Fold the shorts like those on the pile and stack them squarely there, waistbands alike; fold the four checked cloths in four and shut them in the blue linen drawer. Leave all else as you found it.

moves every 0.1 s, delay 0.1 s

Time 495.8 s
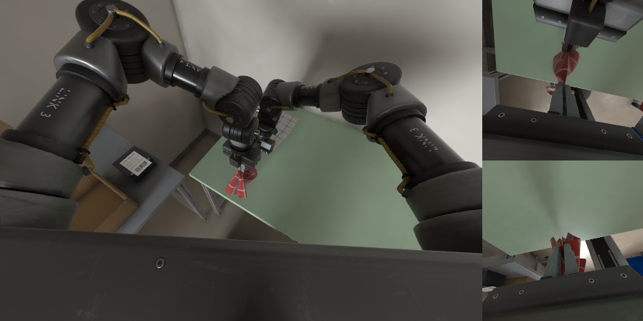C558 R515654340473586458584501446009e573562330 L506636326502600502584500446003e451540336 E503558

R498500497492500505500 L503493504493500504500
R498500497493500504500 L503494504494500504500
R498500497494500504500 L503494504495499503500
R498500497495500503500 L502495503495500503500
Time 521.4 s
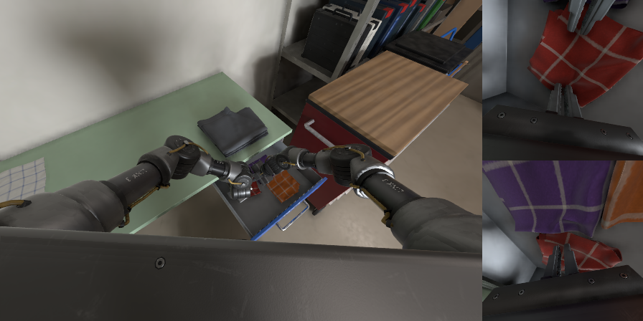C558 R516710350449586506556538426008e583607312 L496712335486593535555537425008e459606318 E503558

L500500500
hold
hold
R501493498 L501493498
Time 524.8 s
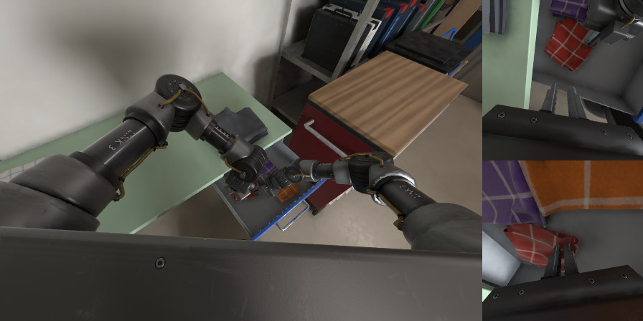C558 R522712334449586505555537426008e596609307 L497672321488596525557528423020e466570332 E503558

R500503499
R500502499
hold
hold
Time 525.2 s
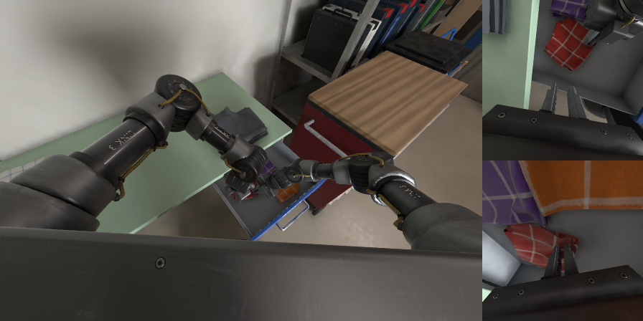C558 R522712334449586505555537426008e596609307 L497672321488596525557528423020e466570332 E503558

R500502500
R499501502
R498501504
R496502507
R495501508
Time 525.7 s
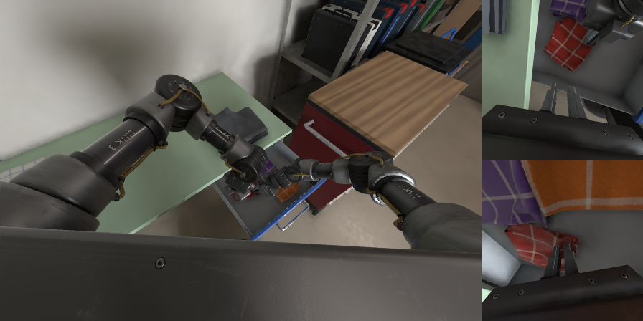C558 R521712335449586505555537426008e595608308 L497672321488596525557528423020e466570332 E503558

R495501509
R495501510 L500500500
R495501511
R494501511
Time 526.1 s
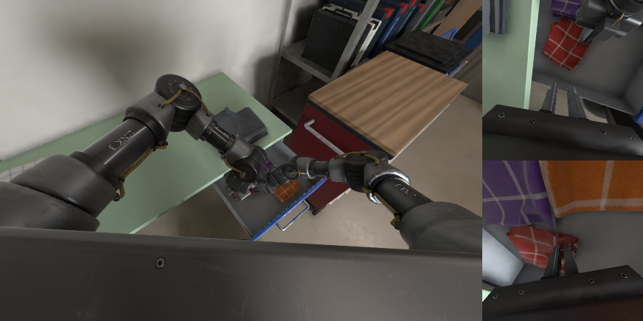C558 R520712338449586505555537426008e593608309 L497671321488596525557528423020e466570332 E503558

R494501511
R494502511
R494501511
R495501511
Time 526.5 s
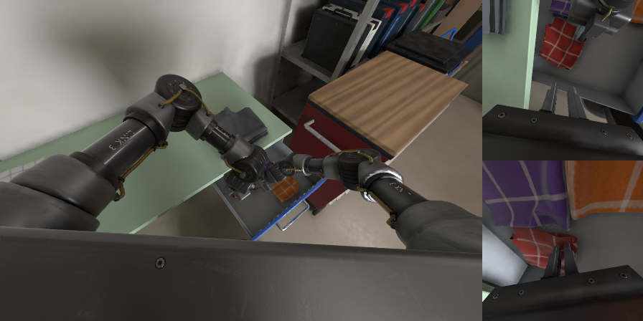C558 R517712343449586505556537426008e587608310 L497671321488596525557528423020e466570332 E503558

R495501511
R495501509
R496501508
R496501507
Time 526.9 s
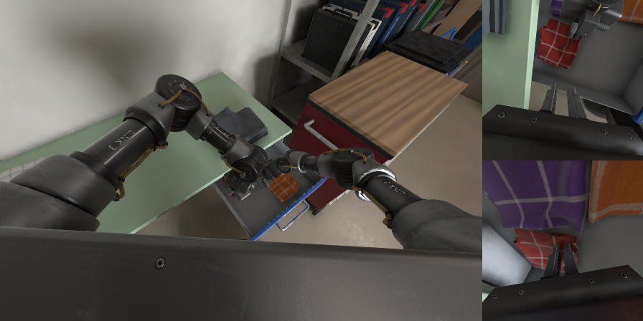C558 R515712346449586505555537426008e584608311 L497671321488596525557528423020e466570332 E503558

hold
R499501502
hold
hold
R501497500 L498497500500496499500
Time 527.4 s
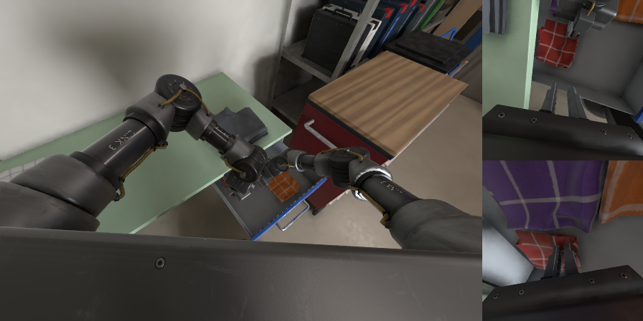C558 R514712348449586505555537426008e582608311 L497671321488596525557528423020e466570332 E503558

R501493499 L496494500500492499500
R502490499 L494492501500490499500
R503488499 L494492501500489498500e496489503
R503487498 L493492501500487498500e499483503
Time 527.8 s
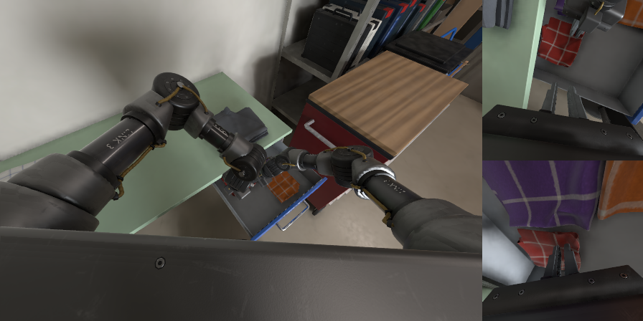C558 R515709347449586505555537426008e584607312 L496670321487596524564527428020e465569332 E503558

R503486498500501500500 L494491501500486498505e498485503
R504484498500502499500 L494491502500486498500e495489503
R505483498499503499506 L496491502500485498500
R507481498498504498500 L495491503500484498500
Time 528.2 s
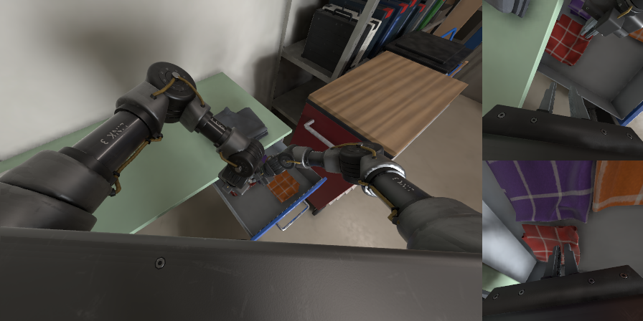C558 R516704347450586506555537425008e589604313 L493666322486597522577525441025e463564334 E503558

R507481498498505498500 L496491503500484497500
R509479498498505498500 L495491503500483497500e492489503
R509478497498505498504 L496491503500482497504e495483503
R510476498498505498500 L496491504499481497500e495484502
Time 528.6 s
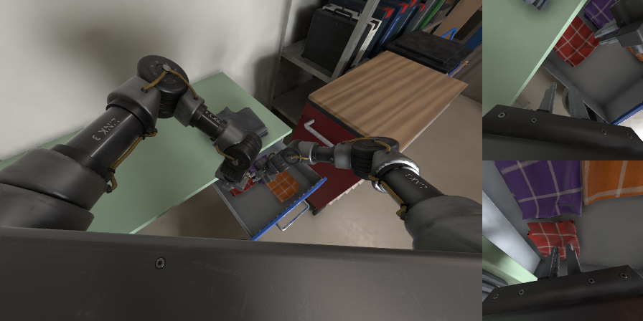C558 R519696346452588507551534421014e596599314 L492663323485597518589522459025e460561335 E503558

R510477496498505498500 L496491504499481497500
R510476496498505497500 L496491504500481497500
R509475495498506497505 L495491504500480497500
R509474494498507497500 L495491505500480497500
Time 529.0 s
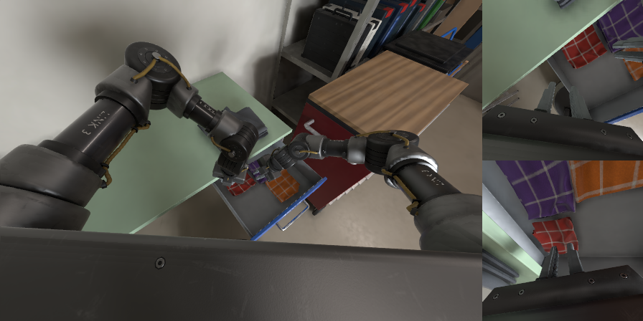C558 R523687345456589508546530416018e602593315 L490659324485598514597518484029e457555336 E503558

R509475492498508497500 L495491505500480497505
R509474491497509496500e508482504 L496491506500480497500
R509474490496511495506e505480506 L496490506500479497500
R509473490495513494500 L496490507500479496500
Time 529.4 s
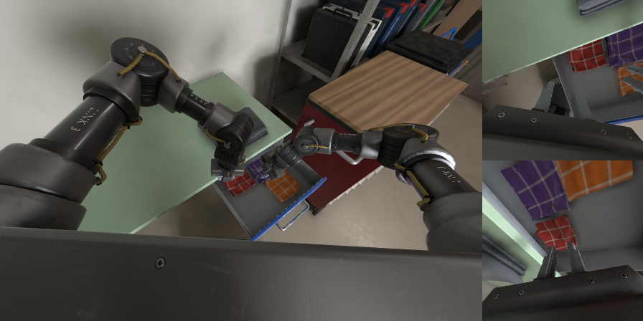C558 R527677342461591510538526411023e607588315 L488656326485598510598513511034e451554337 E503558

R509474489495513494500 L496491508500480496500
R510474489495513494500 L497491508500480497500
R510475488495513494506 L497492508500480497505
R511476488496513494500 L497492507500480497500
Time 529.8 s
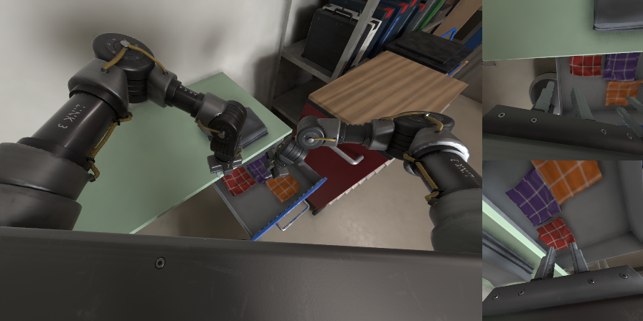C558 R531666337470595511523518404029e609580318 L487652329488599506592509538034e445552337 E503558

R510478488496513494500 L496493507500481497500
R509481488495513494500 L495494507500481497500
R507483488495513494500 L495495507500482497500
R506485488495513494500 L495496506499483497500
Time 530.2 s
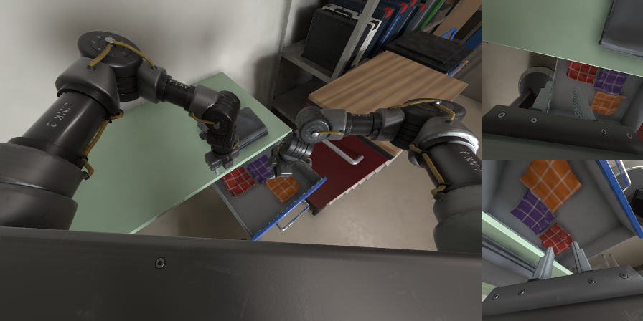C558 R535658333479597510506512401035e608574320 L485649332491600503579505561039e439552337 E503558

R505487487496512494500e487479510 L496497506499483497500e488497500
R504488486496512495500e485475510 L496497506500484497500e489497500
R502489485496512495500e482470511 L496496507501484497500
R501490485496512495500e481472510 L496497506500485497500
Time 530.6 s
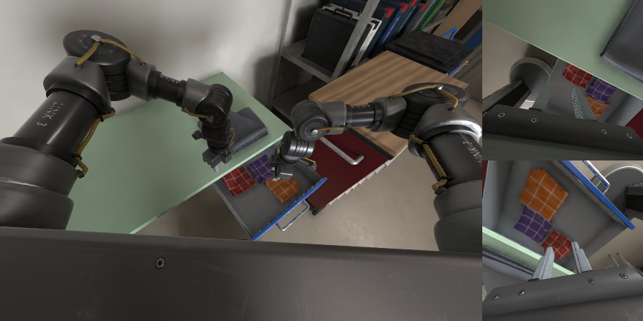C558 R537652327489599507488506401035e601563324 L484648335495600501560502580039e433551337 E503558

R501491486496511495500e480475508 L496497506500486498500
R500492487496510495500e482478507 L496498505500488498500
R500493487496509496509e482481506 L497498505500488498505
R500495488497508496500e484486505 L497500504500489498500
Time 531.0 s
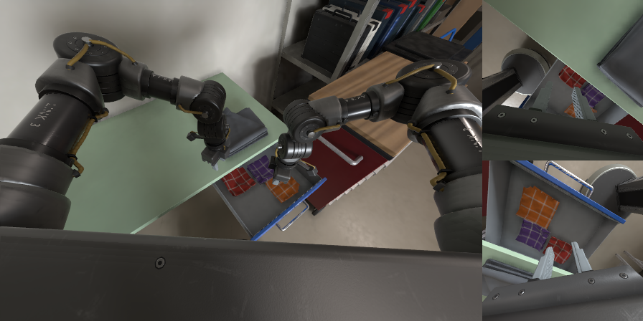C558 R538650322495600504475502403035e596557327 L482648337498600500546501589039e430552337 E503558

R500494490497508496500e487489504 L497498505500490499500
R500496494e492493502 L498498503500494499500
Re497496501
hold
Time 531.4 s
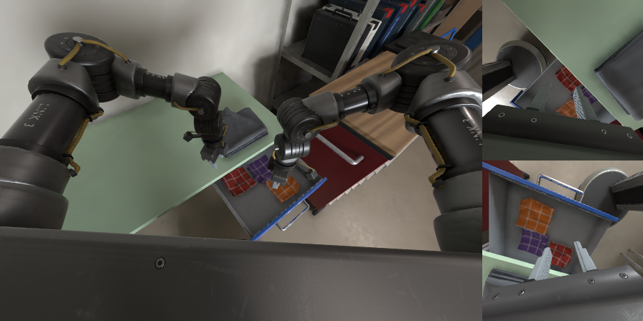C558 R538647318500600500465500406044e591551328 L481646339500600500534500594044e427552336 E503558

hold
hold
hold
hold
hold
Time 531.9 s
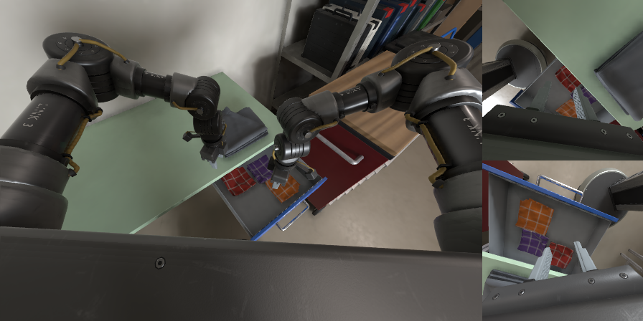C558 R537646318500600500465500406044e591551328 L481646339500600500534500594044e427551336 E503558

hold
B500500503
B500500509
B501500516
R499499499 B501500523
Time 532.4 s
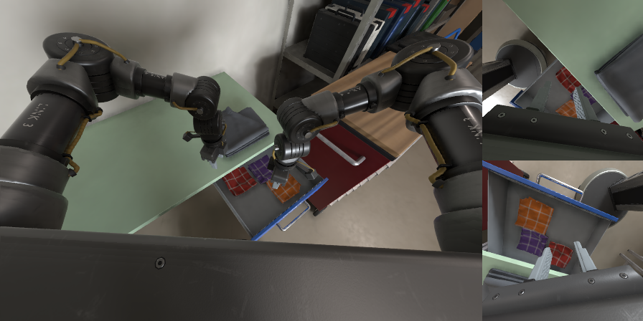C558 R537647318500600500465500406044e591551328 L481646339500600500534500594044e427551337 E503558

B500500530
B500500537
L499500499 B500500541
R499500500 B500500547
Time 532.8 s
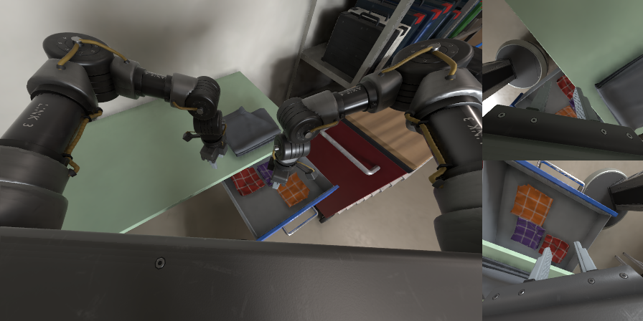C558 R537646318500600500465500406044e592551327 L481646339500600500534500594044e428551338 E503558

B501500552
R499500500 L499500500 B501500558
L499500500 B501500563
B501500567
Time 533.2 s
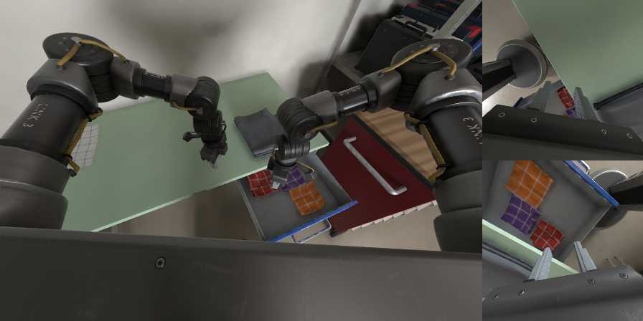C558 R537647318500600500465500406044e593551326 L481646339500600500534500594044e429552338 E503558

L499499499 B501500570
B500500576
B500500578
B501500581
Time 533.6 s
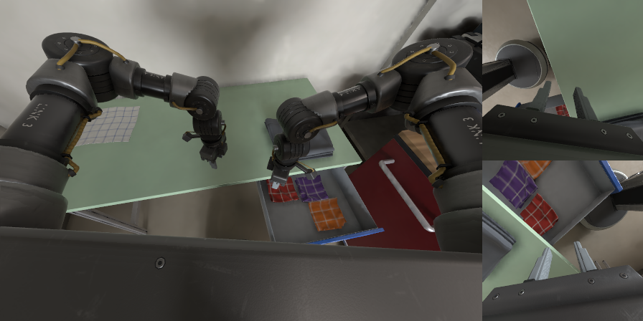C558 R537646318500600500465500406044e593551325 L481646339500600500534500594044e430551339 E503558

R499500500 B502500582
B501500583
B501500586
L499500499500499500500 B501499587
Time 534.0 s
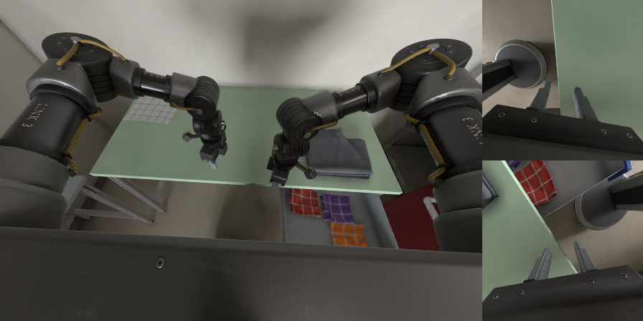C558 R537647318500600500465500406044e594551325 L481646339500600500534500594044e430551338 E503558

B501499587
B501499585
B501499583
B501499583
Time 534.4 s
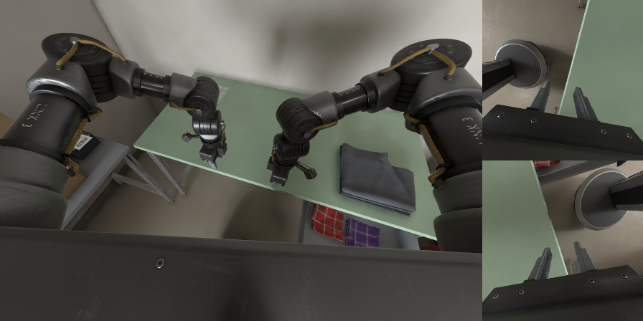C558 R537646318500600500465500406044e594551325 L481646339500600500533500594044e430552339 E503558

L501499499 B501499580
B501499578
B501499574
B501499571
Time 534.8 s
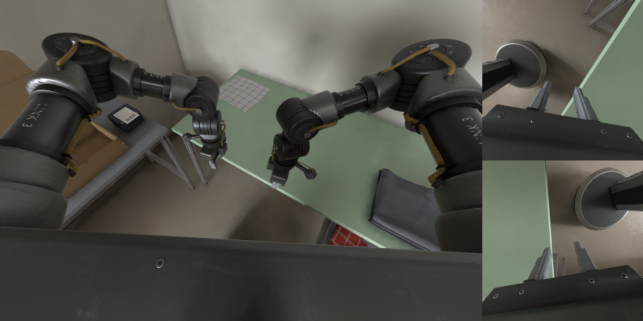C558 R537647318500600500465500406044e593551326 L481646339500600500533500594044e429552338 E503558

L501500500 B501499568
B501499564
B501499558
B501499554
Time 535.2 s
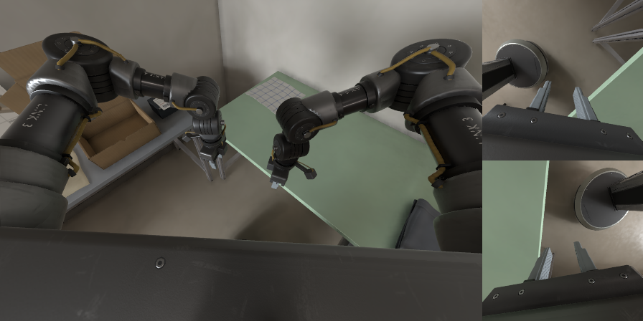C558 R537646318500600500465500406044e593551326 L481646339500600500533500594044e429552338 E503558

B501499547
R501500499 B501499542
B501498537
L501500500500501500500 B501498530
